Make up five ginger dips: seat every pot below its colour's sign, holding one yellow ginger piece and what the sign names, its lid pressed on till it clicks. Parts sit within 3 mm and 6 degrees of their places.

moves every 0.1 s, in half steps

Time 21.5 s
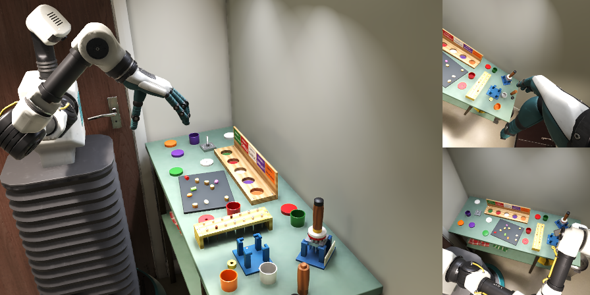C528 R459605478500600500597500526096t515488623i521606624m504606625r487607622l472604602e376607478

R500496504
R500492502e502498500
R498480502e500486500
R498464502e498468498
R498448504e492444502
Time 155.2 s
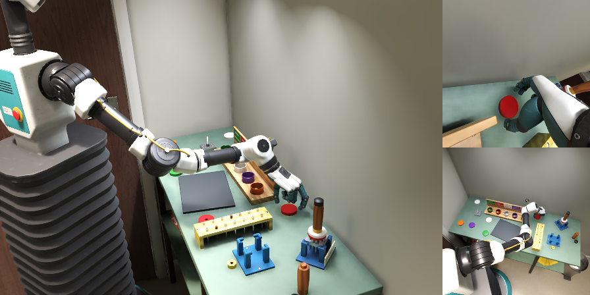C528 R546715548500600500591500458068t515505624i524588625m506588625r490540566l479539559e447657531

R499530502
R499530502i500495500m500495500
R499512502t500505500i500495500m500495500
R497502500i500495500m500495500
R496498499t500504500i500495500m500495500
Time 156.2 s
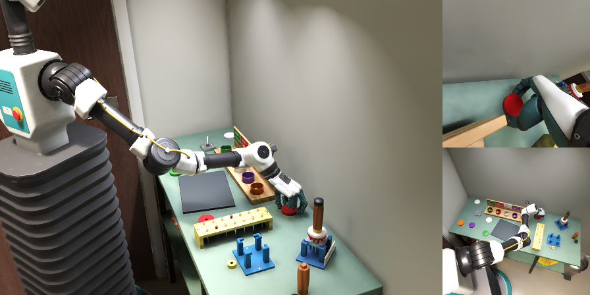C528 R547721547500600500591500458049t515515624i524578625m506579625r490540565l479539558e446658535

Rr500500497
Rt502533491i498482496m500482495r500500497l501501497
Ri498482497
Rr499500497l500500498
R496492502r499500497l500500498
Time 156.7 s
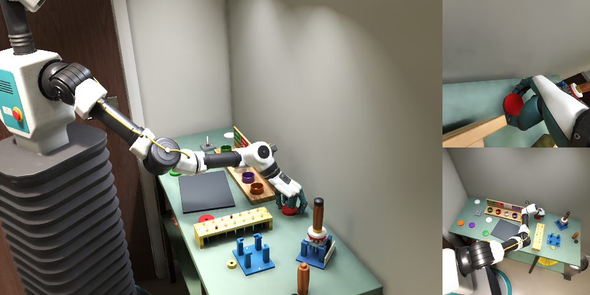C528 R547721547500600500591500458048t516516624i524578625m506578625r491540561l479540555e447658535

R494482500498502499500
R479468503r500501497l500501498
R457460508500504500500
R431456520500506500500
R412450533500506500500r500501499l500501499
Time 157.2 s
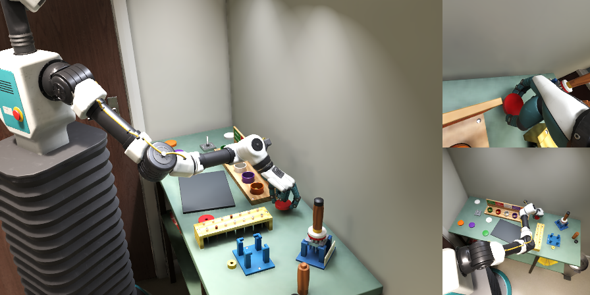C528 R539714549500600500589499455048t515516624i524578625m506578625r490541557l479540552e443657524

R402450548500508500500
R404456560502508501500
R411464571500508503500r500502499l500501500
R417472582500508503500
R425478594500508503500
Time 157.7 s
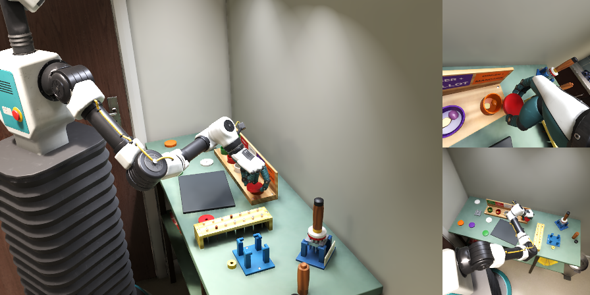C528 R516705564501600500586499449048t515516624i524578625m506578625r490543556l478542551e437661519

R430484601500508500500
R437490604500508500500
R442494608500508500500
R452498609499508502500
R459500613500508500500
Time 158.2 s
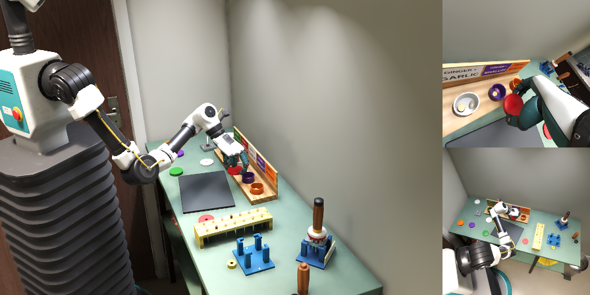C528 R501703590500600500582500443048t515516624i524578625m506578625r490543556l478542551e424676550

R468504615500508500500
R480506617500508500500
R494508615500508500500
R506510613500508500500
R515512600503506500500
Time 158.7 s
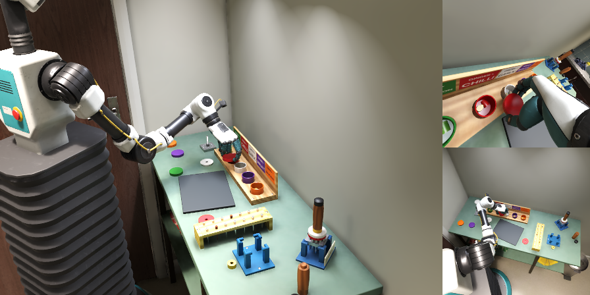C528 R498705619500600499578500438048t515516624i524578625m506578625r490543556l478542551e420672582

R519510577503506500500
R517508548
R506502521
hold
hold
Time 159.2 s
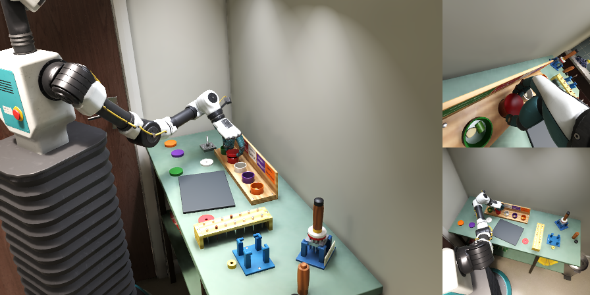C528 R501707631500600500576500435048t515516624i524578625m506578625r490543556l478542551e423664592

hold
hold
hold
R498496499
hold
R498496499
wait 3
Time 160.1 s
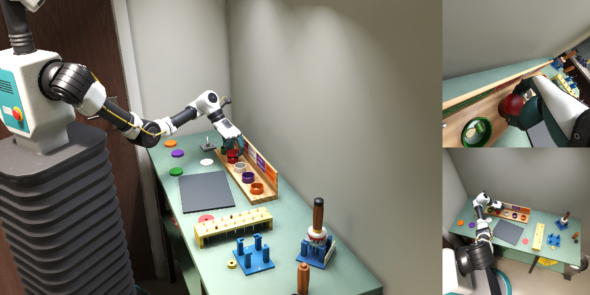C528 R501707630500600500576500436048t515516624i524578625m506578625r490543556l478542551e423664592

R497502500t501533491i499483497m500483496
R494508500498500499500
R494512500
R494512500
R498512499
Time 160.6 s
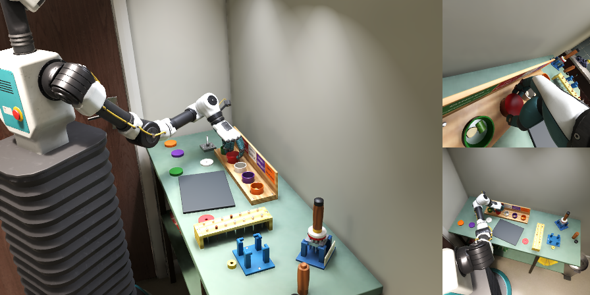C528 R501711631500600500576500436048t514516624i525578625m507579625r490543556l478542551e422664592

R498510499
R498504499
hold
Rt505533491i497483497m499482495
hold
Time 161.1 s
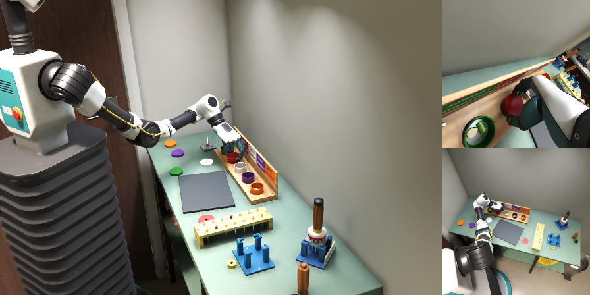C528 R501712630500600500576500436048t514516624i525578625m506579625r490543556l478542551e422664592

hold
R497508500
R497516500
R496522499
R496528499
